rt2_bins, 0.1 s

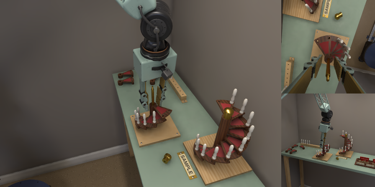R 864 -70 139, -1 14 -99, -100 -9 0, 44. Base. Camera 696 -617 652, 17 76 -63, 96 -27 -7

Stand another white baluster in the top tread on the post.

0 128 128 128 128 128 128 191 128 128 128
